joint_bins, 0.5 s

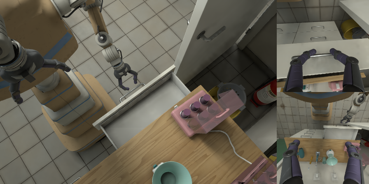R joints 162 -18 -136 65 27 90 164, 281 44 644, 0 0 -100, 0 100 0, 126, tips 0 -74 146, 0 74 147. L joints -36 22 -11 113 9 -45 -73, 251 340 65, 53 8 -84, -3 100 7, 38, tips 0 28 146, 0 -27 147. Torso joints 596. Camera 596 122 1193, -24 19 -95, 61 79 0

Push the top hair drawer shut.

128 128 128 128 128 128 128 255 128 128 128 128 128 128 134 126 126 114 128 137 128 76 128 128 128 128 128 128 128
